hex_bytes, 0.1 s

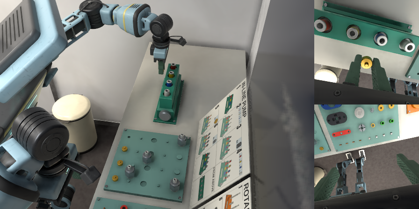R -198 604 346, 0 100 0, -17 0 -99, 110. L 11 817 1074, 0 100 -1, -17 -1 -99, 20. Base. Camera 982, -1 69 72, 100 1 0

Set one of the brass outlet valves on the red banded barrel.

8008008008008008000008656F57F0800800800FFF800800800
